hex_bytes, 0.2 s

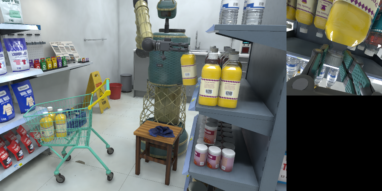R 253 74 1230, 95 2 -32, 32 0 95, 39. Base. Camera 1195, 1 29 96, 100 -2 0

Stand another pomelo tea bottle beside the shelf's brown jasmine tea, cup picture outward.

7FB8028897FC7DF800FFF800800800
